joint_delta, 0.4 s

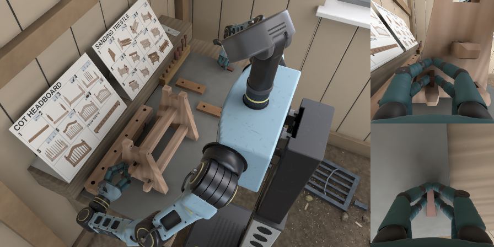R joints 55 72 -108 40 -45 45 -130, 342 -676 30, 12 -1 -99, -14 -99 0, 0, tips 19 -7 130, 19 7 130, -19 11 131, -19 -18 131. L joints 24 24 -25 45 126 -94 -26, 450 138 132, -4 -100 5, -100 4 1, 0, tips 19 8 131, 19 -8 131, -19 -10 128, -19 10 128. Torso joints 814. Base. Camera -14 578 1201, 26 -55 -80, -91 -42 0

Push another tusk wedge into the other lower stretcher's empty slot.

R657660496780240534698500t500502499i500497499m500495498r500508498 L499502501502501499501505t500504500i500496500m500497500r500504500
